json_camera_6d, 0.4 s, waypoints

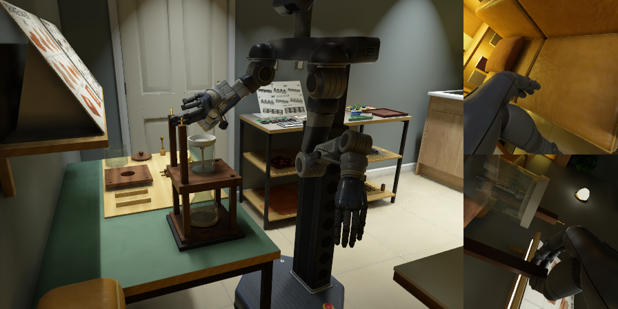R -167 -102 963, -90 34 -29, 37 22 -90, 13, tips 14 30 125, 24 57 126, 6 59 125, -10 43 56, -22 42 51. L 289 198 868, 0 95 31, 32 -30 90, 96, tips 15 12 123, 21 -106 124, 4 -106 125, -13 -107 122, -28 -104 102. Base. Camera 547, 0 -95 -32
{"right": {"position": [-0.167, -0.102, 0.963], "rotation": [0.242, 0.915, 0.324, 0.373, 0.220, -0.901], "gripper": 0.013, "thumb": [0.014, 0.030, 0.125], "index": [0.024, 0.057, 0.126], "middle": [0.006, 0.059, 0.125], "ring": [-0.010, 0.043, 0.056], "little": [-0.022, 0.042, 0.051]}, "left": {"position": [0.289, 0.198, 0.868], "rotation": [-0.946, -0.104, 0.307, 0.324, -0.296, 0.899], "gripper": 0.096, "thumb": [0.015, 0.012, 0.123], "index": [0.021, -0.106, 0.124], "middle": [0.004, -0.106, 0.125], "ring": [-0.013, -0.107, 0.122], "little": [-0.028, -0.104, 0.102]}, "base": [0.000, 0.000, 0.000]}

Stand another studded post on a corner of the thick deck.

{"right": {"position": [-0.168, -0.101, 0.963], "rotation": [0.244, 0.913, 0.326, 0.373, 0.222, -0.901], "gripper": 0.020, "thumb": [0.014, 0.026, 0.125], "index": [0.024, 0.061, 0.126], "middle": [0.006, 0.063, 0.126], "ring": [-0.010, 0.042, 0.056], "little": [-0.021, 0.042, 0.051]}, "left": {"position": [0.288, 0.199, 0.868], "rotation": [-0.946, -0.103, 0.307, 0.324, -0.296, 0.899], "gripper": 0.096, "thumb": [0.015, 0.012, 0.123], "index": [0.021, -0.106, 0.124], "middle": [0.004, -0.106, 0.125], "ring": [-0.013, -0.107, 0.122], "little": [-0.028, -0.104, 0.102]}, "base": [0.000, 0.000, 0.000]}
